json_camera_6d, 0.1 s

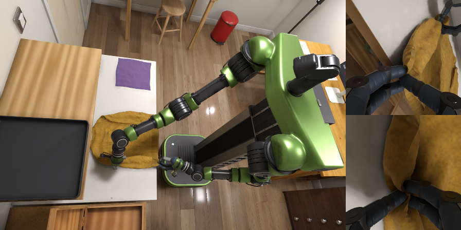R -331 266 1168, -32 37 87, -3 -92 38, 0, tips 0 -5 141, 12 8 145, -12 9 145. L -81 291 1230, -94 3 35, -24 -80 -56, 0, tips 0 4 141, 12 -5 144, -12 -4 144. Base. Camera 2041, 25 -39 -89
{"right": {"position": [-0.331, 0.266, 1.168], "rotation": [-0.948, -0.094, -0.305, -0.031, -0.924, 0.381], "gripper": 0.000, "thumb": [0.000, -0.005, 0.141], "index": [0.012, 0.008, 0.145], "middle": [-0.012, 0.009, 0.145]}, "left": {"position": [-0.081, 0.291, 1.230], "rotation": [-0.265, 0.605, -0.751, -0.236, -0.796, -0.558], "gripper": 0.000, "thumb": [0.000, 0.004, 0.141], "index": [0.012, -0.005, 0.144], "middle": [-0.012, -0.004, 0.144]}, "base": [0.000, 0.000, 0.000]}

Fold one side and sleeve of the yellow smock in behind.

{"right": {"position": [-0.330, 0.266, 1.167], "rotation": [-0.948, -0.093, -0.304, -0.032, -0.924, 0.382], "gripper": 0.000, "thumb": [0.000, 0.013, 0.130], "index": [0.012, -0.010, 0.136], "middle": [-0.012, -0.009, 0.136]}, "left": {"position": [-0.082, 0.290, 1.228], "rotation": [-0.264, 0.584, -0.768, -0.230, -0.811, -0.538], "gripper": 0.000, "thumb": [0.000, -0.015, 0.130], "index": [0.012, 0.012, 0.135], "middle": [-0.012, 0.012, 0.135]}, "base": [0.000, 0.000, 0.000]}
